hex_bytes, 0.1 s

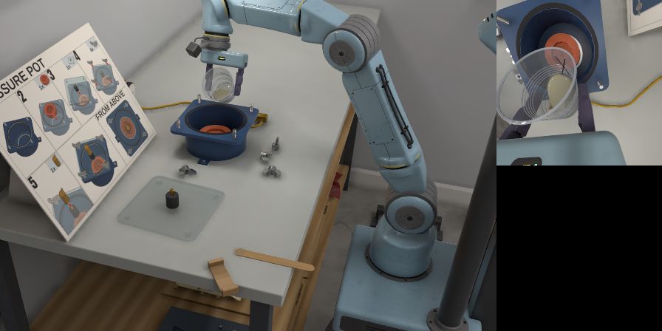R -70 610 1269, -10 94 -32, -96 0 29, 60. Camera 732, 2 55 84, 100 -3 0

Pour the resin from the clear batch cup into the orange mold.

80A7EF80280779A802359
